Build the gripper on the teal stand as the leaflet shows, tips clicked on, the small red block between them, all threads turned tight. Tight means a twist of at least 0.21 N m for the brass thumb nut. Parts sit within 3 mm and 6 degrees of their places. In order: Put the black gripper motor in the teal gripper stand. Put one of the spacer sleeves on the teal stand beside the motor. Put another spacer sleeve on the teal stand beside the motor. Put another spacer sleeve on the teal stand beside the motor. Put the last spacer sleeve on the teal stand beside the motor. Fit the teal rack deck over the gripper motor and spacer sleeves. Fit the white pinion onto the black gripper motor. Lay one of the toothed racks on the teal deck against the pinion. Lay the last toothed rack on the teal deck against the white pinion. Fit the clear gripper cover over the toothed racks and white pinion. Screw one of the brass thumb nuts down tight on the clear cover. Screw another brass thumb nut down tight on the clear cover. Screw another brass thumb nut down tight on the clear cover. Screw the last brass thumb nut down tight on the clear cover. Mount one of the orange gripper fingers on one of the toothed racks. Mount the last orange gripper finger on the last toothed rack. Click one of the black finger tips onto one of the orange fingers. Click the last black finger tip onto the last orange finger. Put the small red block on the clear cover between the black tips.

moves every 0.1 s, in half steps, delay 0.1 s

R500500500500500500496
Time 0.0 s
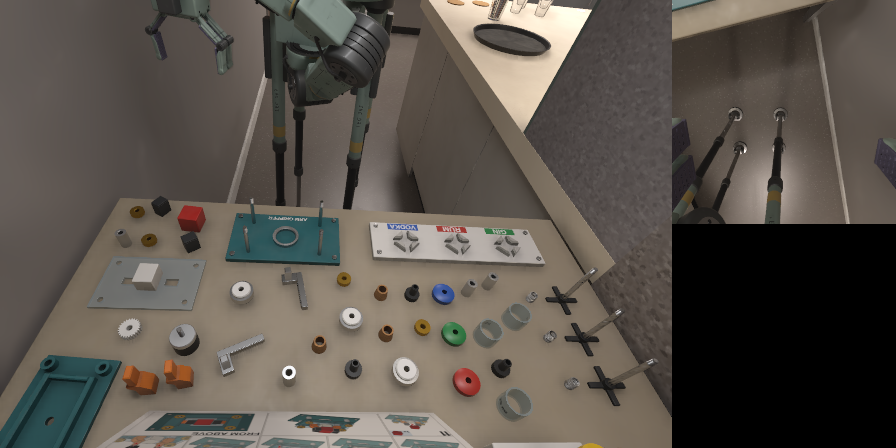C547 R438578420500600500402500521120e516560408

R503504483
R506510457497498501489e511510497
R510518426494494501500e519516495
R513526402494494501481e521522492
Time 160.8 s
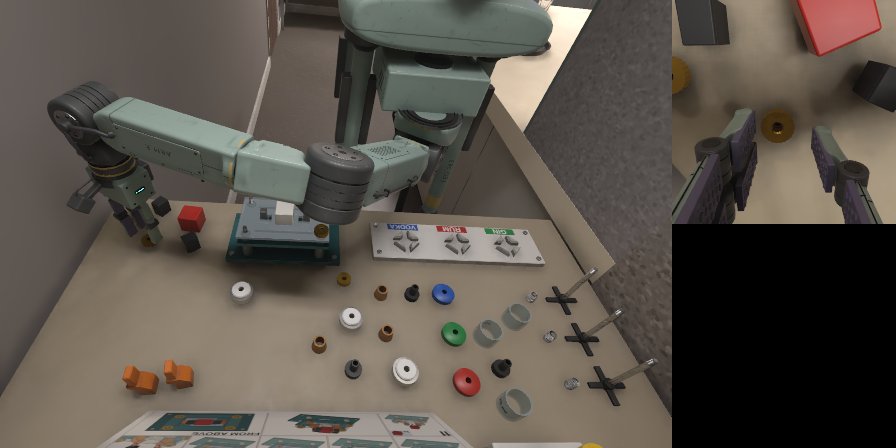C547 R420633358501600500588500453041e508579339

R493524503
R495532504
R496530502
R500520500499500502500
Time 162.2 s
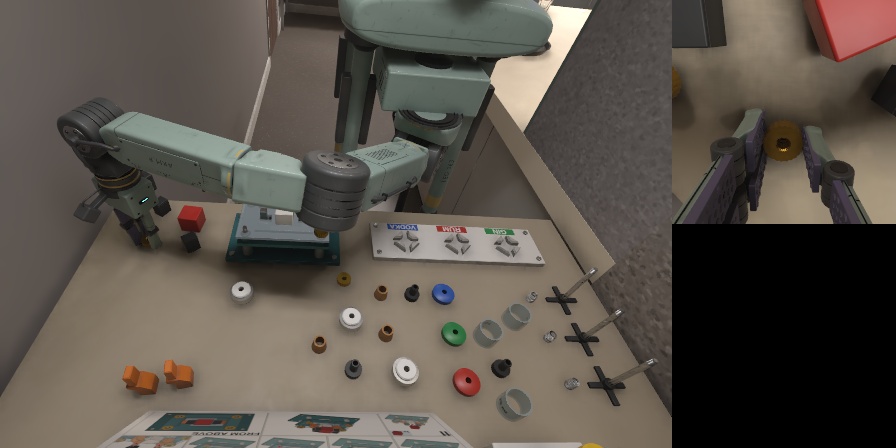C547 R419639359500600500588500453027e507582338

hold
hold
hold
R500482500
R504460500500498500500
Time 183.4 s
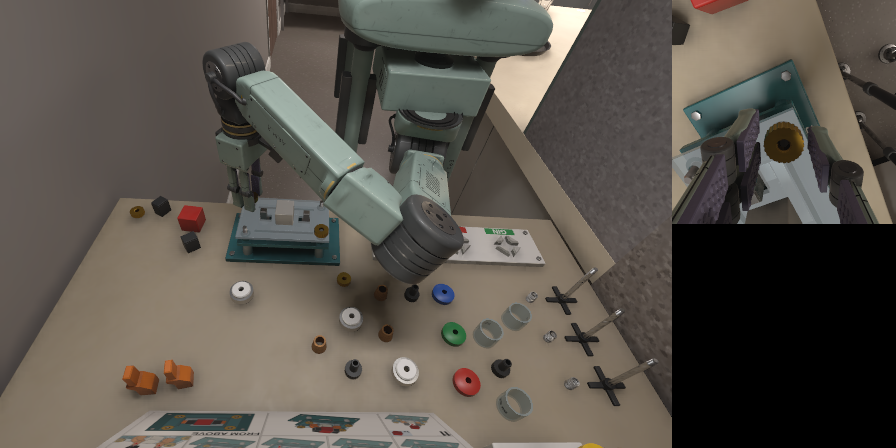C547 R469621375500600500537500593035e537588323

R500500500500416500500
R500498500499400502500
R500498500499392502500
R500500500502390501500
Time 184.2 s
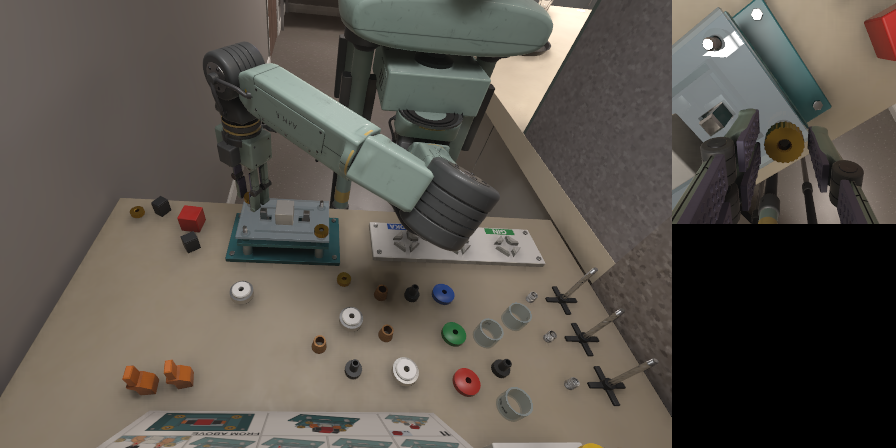C547 R469621375500600500412500548035e544574326

R500498500500386500500e504496500
R500500500502388501500e502498501
R500500500500390500500e498508496
R500500500500388500500e498504499
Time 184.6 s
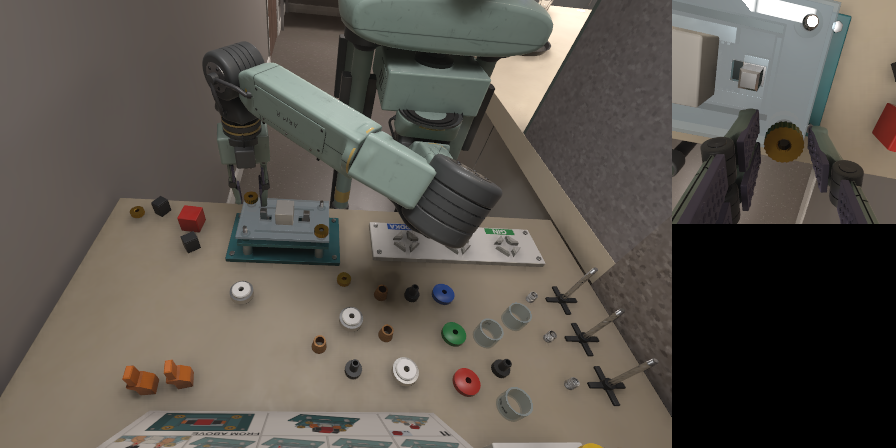C547 R469621375500600500406500467035e544573327

R500500500500390500500e499498502
R500500500500386500500e500500500
R500500500500388500500e498502499
R500500500500388500500e498502499
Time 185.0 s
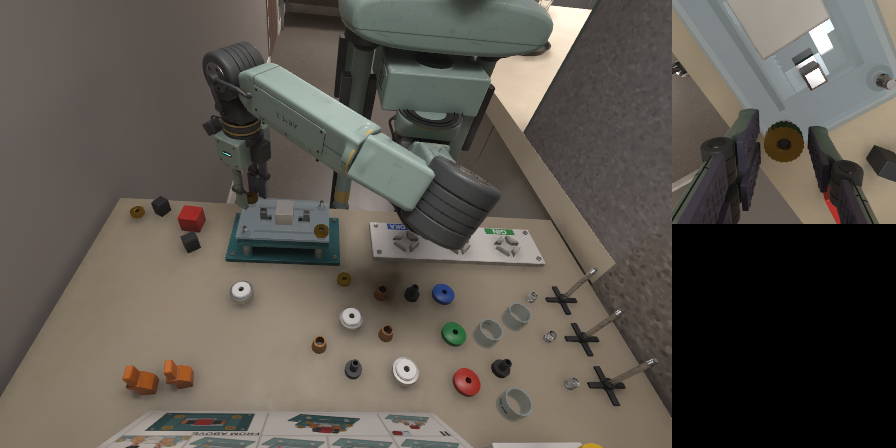C547 R469621375500600500459500409035e544574326

R500500500500388500500e498502499
R500500500500388500500e502494504
R500500500500390500500e502498501
R500500500500390500500e497508498
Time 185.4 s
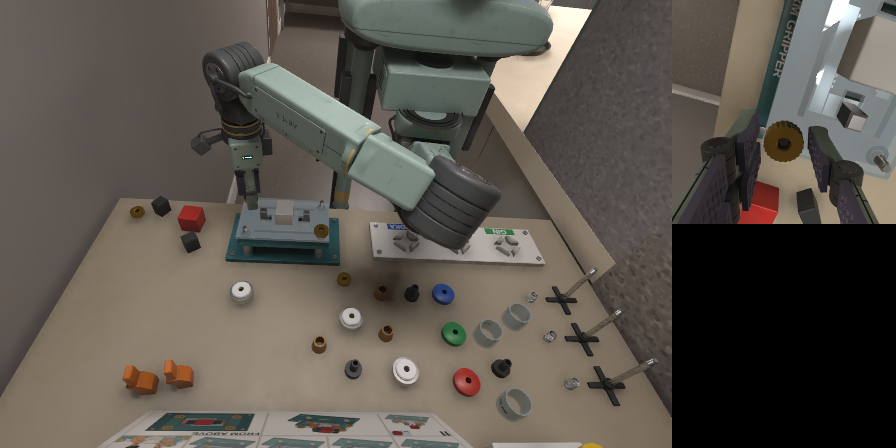C547 R469621375500600500540500408035e544573327

R500500500500390500500e500500500
R500500500500388500500e500500500
R500500500500386500500e501494503
R500500500500388500500e499498502
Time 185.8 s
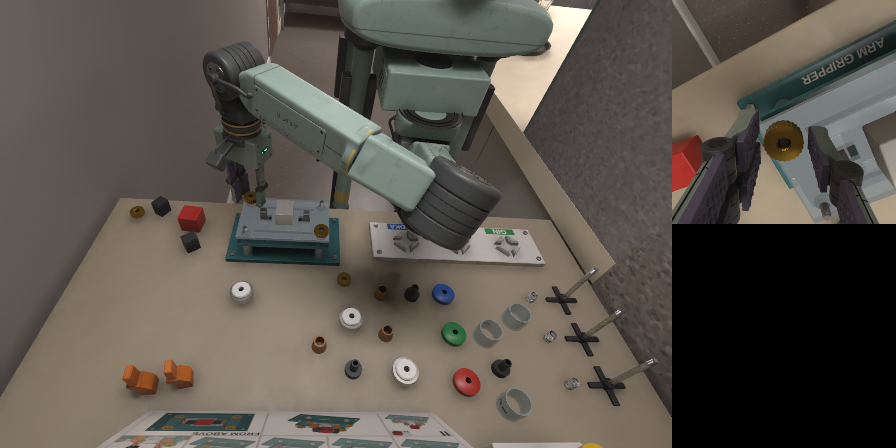C547 R469620375500600500594500466035e544574326

R500500500500388500500e504488505
R500500500500392500483e502492504
R500500500500406500500
R500500500500430500500e508478510
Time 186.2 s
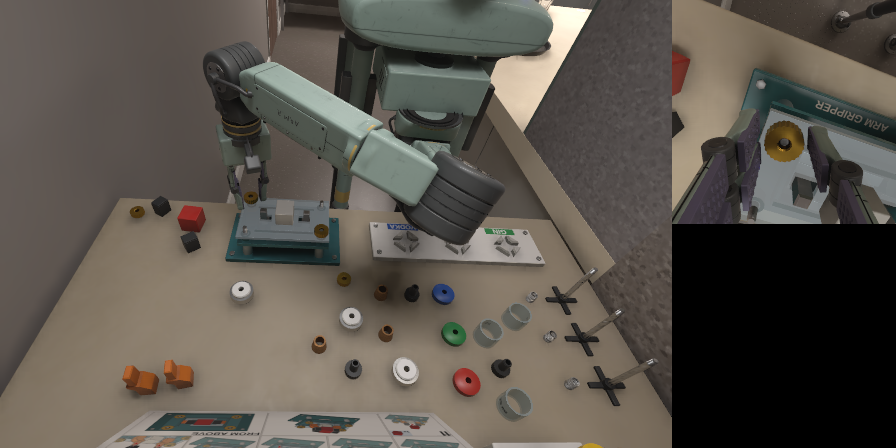C547 R469621375500600500590500544032e545572327

R500500500500460500500
hold
R498498499500498500500
hold
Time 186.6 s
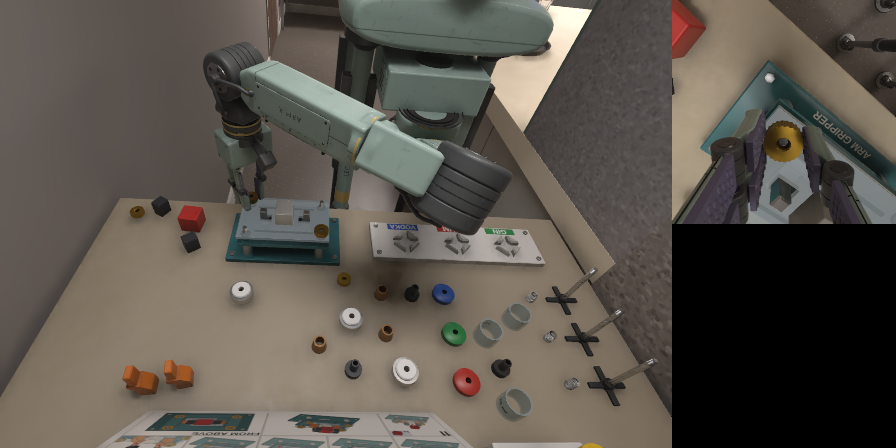C547 R469621375500600500576500565026e546569328

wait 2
R500498500500528500500
R500500500500558500490
R500500500500586500500e481546481
R499500502500602500500
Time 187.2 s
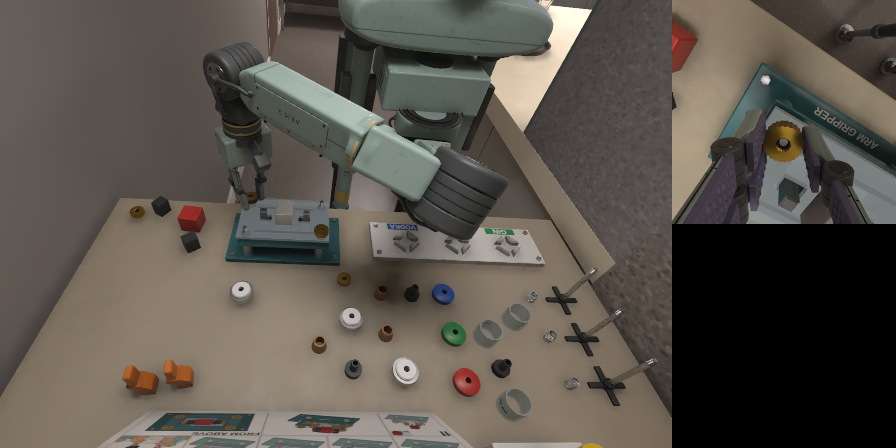C547 R469621375500600500587500549026e545571327

R499500502500612500500
R499500502500612500500e483536490
R499500502500612500500e490522494
R500500500500612500500e498504499
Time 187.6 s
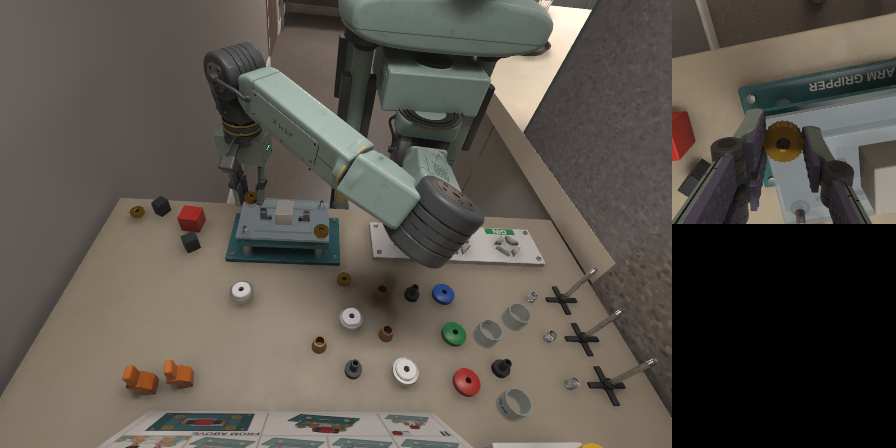C547 R469621375500600499596500473026e541581324

R500500500501610498500e500500500
R502500501501610498500e500500500
R502500501500610500500e502496501
R502500501500612500500e497502501
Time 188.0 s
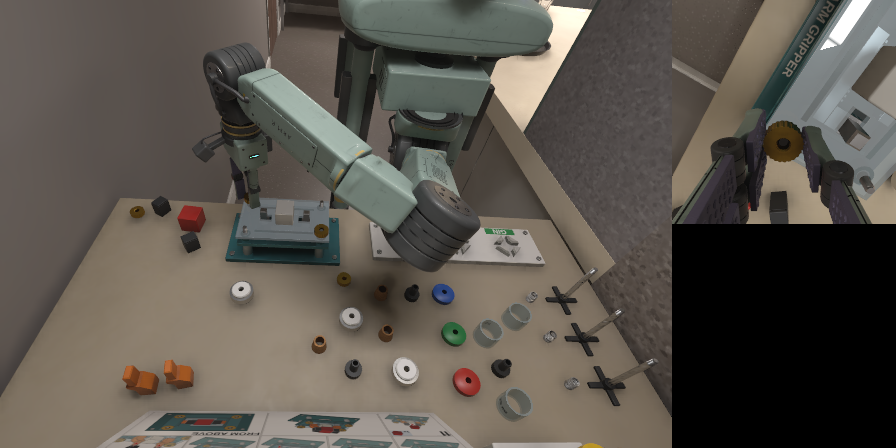C547 R469621375500600500546500411026e540582324

R502500501500610500500e502498501
R502500501500612500500e499500502
R502500501498610499500e499498502
R502500501498614499500e499496502
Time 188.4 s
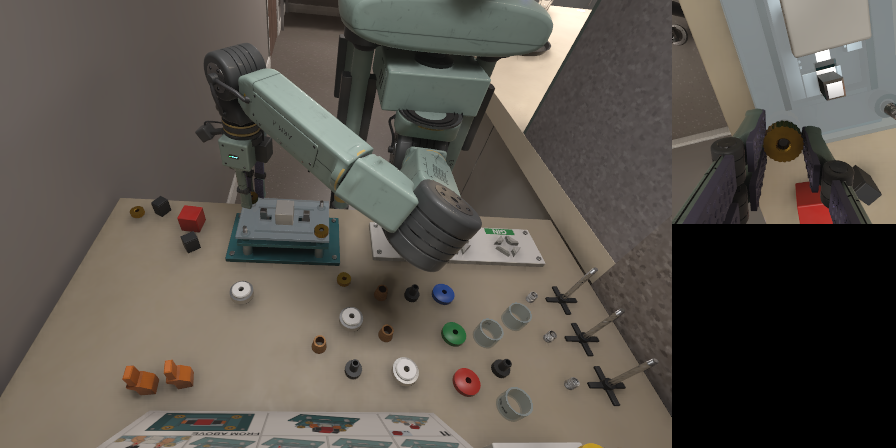C547 R469621375499600500467500406026e541582324

R502500501498614499500e498500499
R502500501500610500500e502496501
R503500499500612500500e499500502
R501500498500612500500e499500502
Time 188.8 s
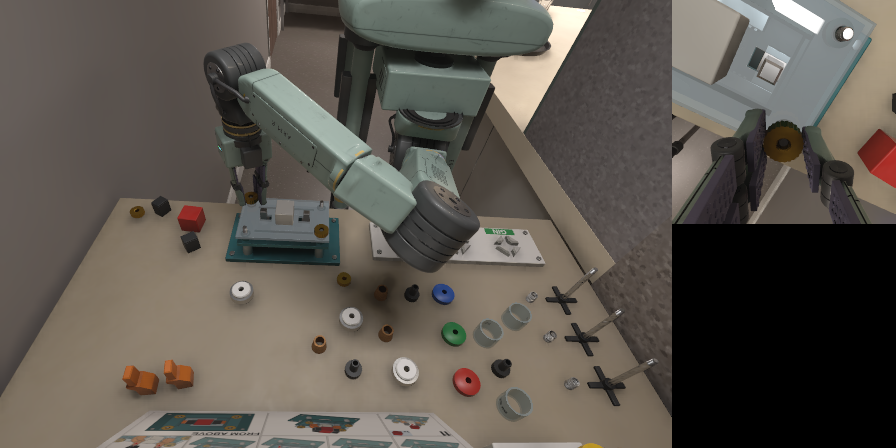C547 R469621375500600500408500461026e541582324

R501500498498612499500e502496501
R501500498498610499500e497500501
R501500498498612499500e499496502
R501498498500610500500e500500500
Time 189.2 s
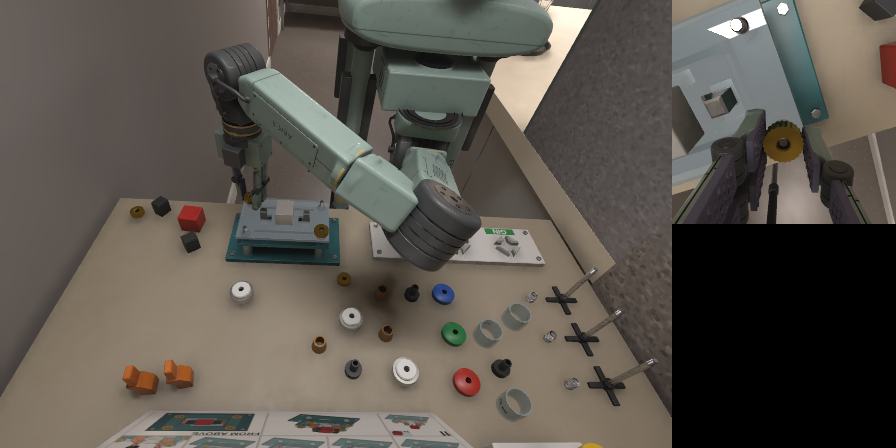C547 R469621375500600500409500541026e540582324

R501498498500610500500e499498502
R501498498500612500500e502496501
R500500500500612500500e497502501
R500500500500610500500
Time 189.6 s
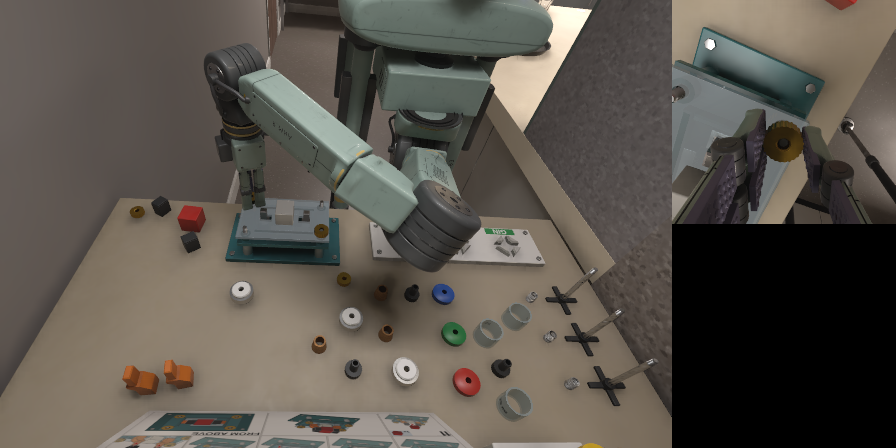C547 R469621375500600500468500595026e541582324

R500500500500596500500
R500500500500572500510e490516496
R500498500500542500509
hold
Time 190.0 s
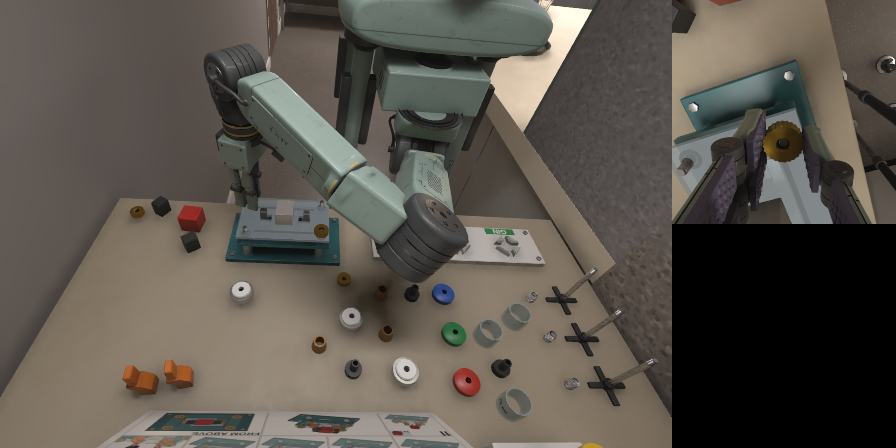C547 R469621375500600500535500594027e538587323

R498500499500502500500
R498502499500496500500
R500500500500472500500
R502500501500444500500
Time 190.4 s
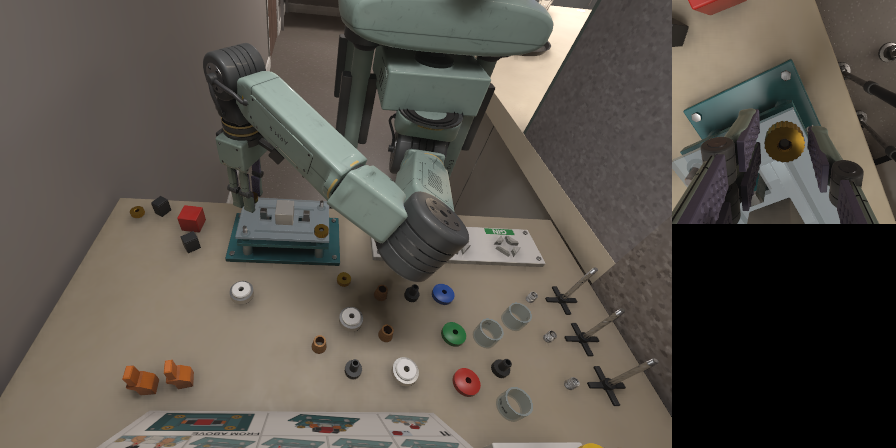C547 R469621375500600500540500592035e538586323

R500500500500418500500e521456511
R500500500500398500500
R500498500500392500500
R500500500500388500500e516464512
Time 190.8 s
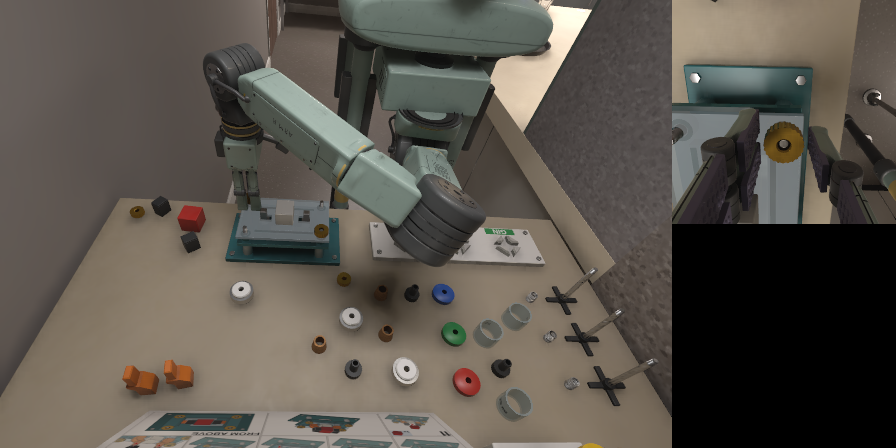C547 R469621375500600500486500599035e542578325

R500500500500388500500e509486505
R500500500500390500500e501502498
R500498500499388502500e499506497
R500500500499390502500e504496500
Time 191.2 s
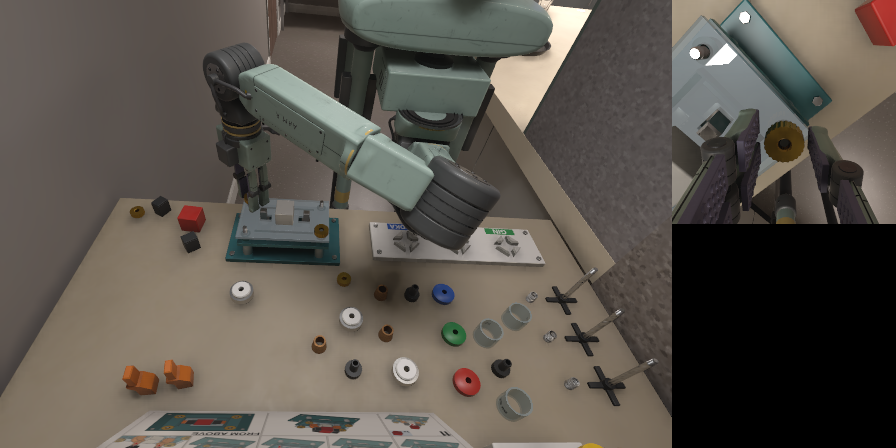C547 R469621375500600500418500557035e544574327

R500500500500390500500e503500499
R500500500502388501500e502496501
R500500500502390501500e500500500
R500500500500388500500e498508496
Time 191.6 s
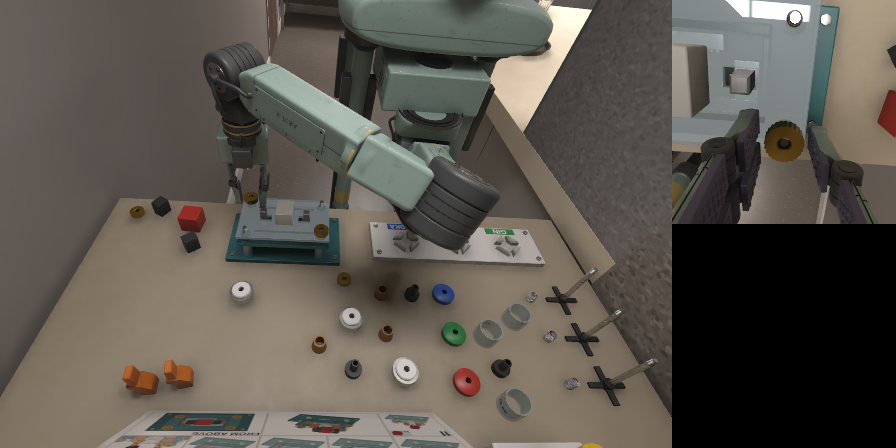C547 R469621375500600500402500480035e544573327

R500500500500390500500e497502501
R500500500500390500500e502498501
R500500500500392500500e500500500
R500500500500390500500e501494503
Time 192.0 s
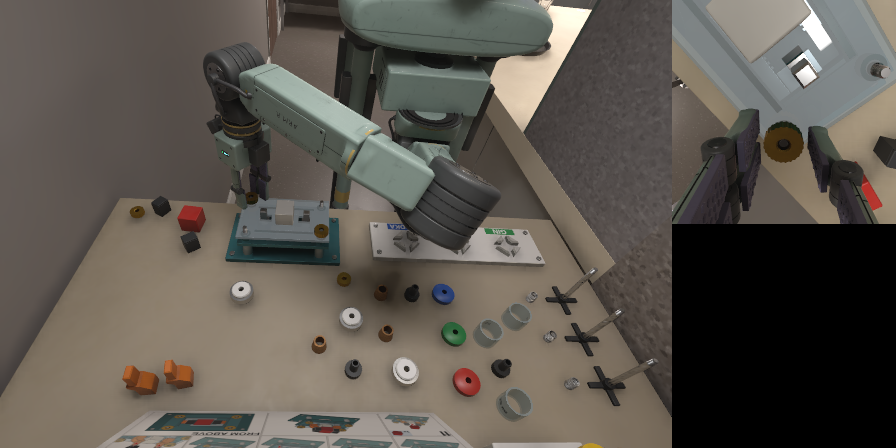C547 R469621375500600500449500414035e544574327

R500500500500390500500e500498500
R500500500500390500500e498508496
R500500500500388500500e500502500
R500500500500388500500e500502500
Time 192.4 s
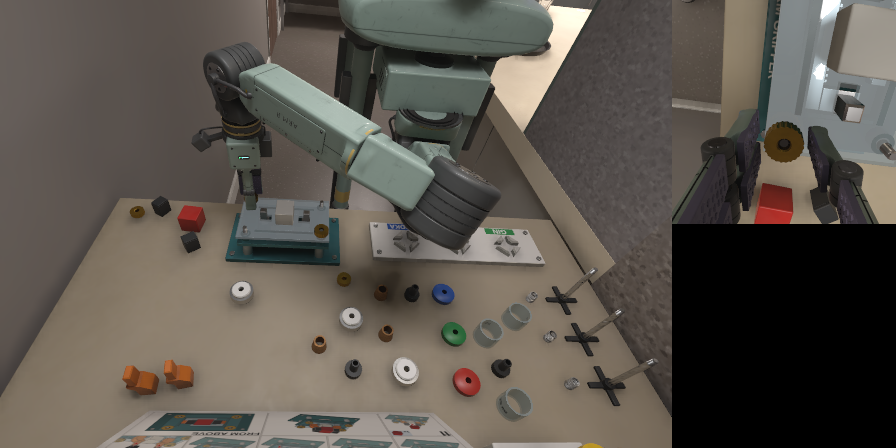C547 R469621375500600500526500403035e544574326

R500500500500390500500e502496501
R500500500500392500500e500498500
R500500500500388500500e497506498
R500500500500392500483e500502500
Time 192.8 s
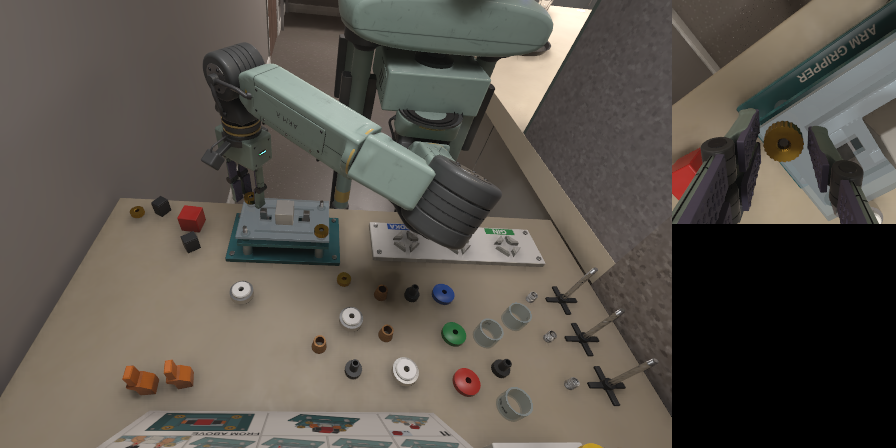C547 R469621375500600500589500454035e544573327

R500500500500408500500e497506498
R500500500500428500500e500500500
R500500500500460500500
R500500500500484500500
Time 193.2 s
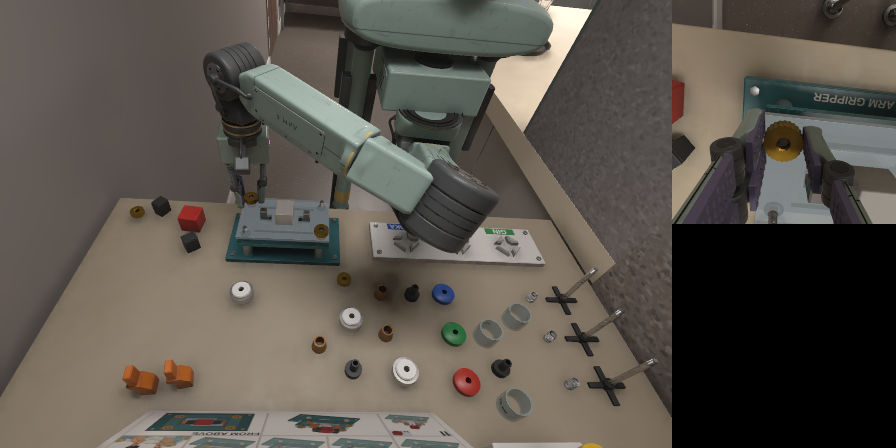C547 R469621375500600500598500519027e544574326

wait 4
R499502502
hold
hold
R500502500500528500500
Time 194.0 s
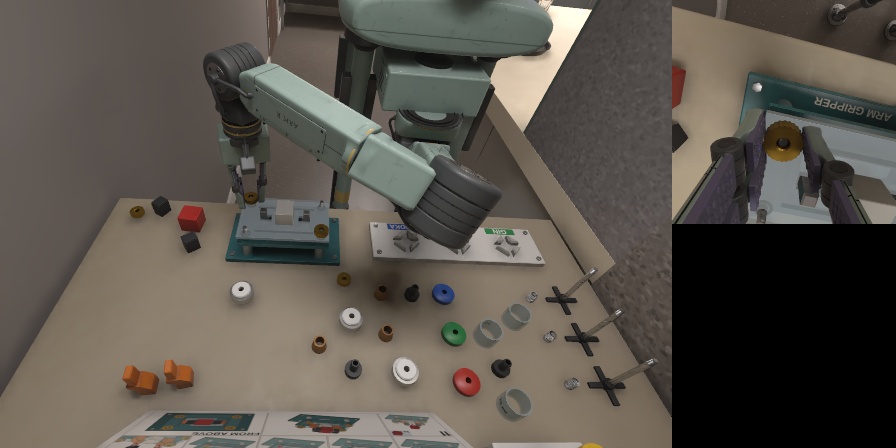C547 R469621375500600500597500526026e544573327

R500504500500560500500e484534488
R500504500500590500500
R499504502500608500500
R499504502500616500500e488526493
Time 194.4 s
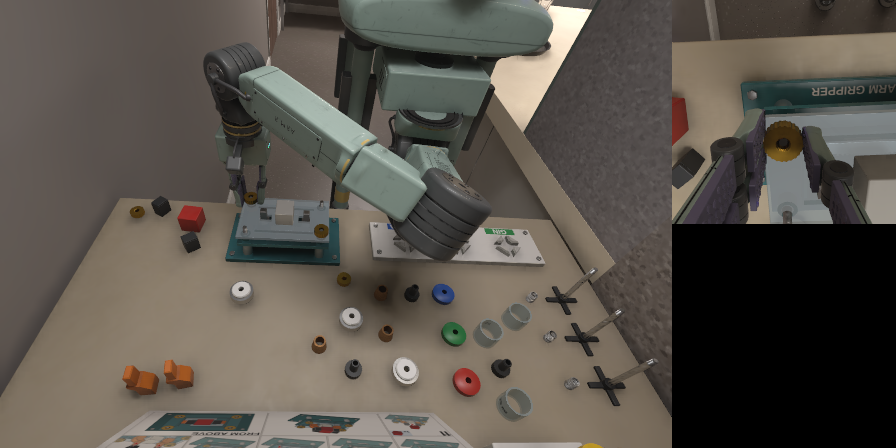C547 R469621375500600500599500488026e542579325

R499504502500614500500e498504499
R499504502500616500500e498506499
R500504500500616500500e500502500
R500504500501616498500e502496501
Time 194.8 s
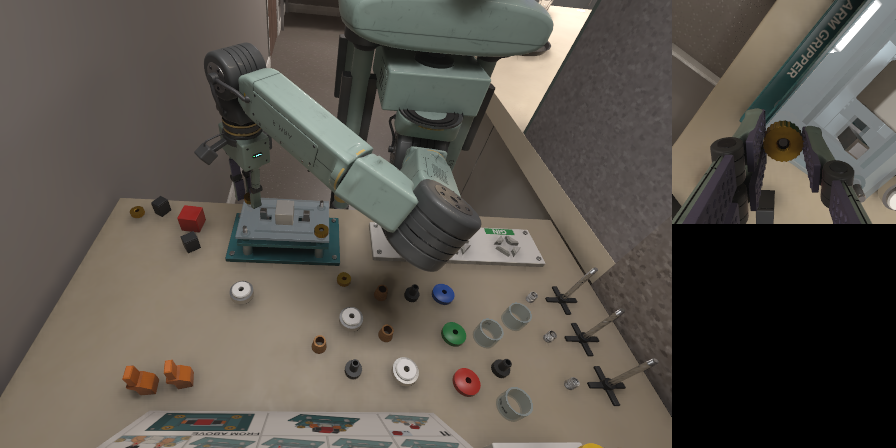C547 R469621375500600499556500417026e540582324

R500504500501616498500e500500500
R502504501500616500500e500502500
R502504501500618500500e497510498
R502504501500616500500e500502500
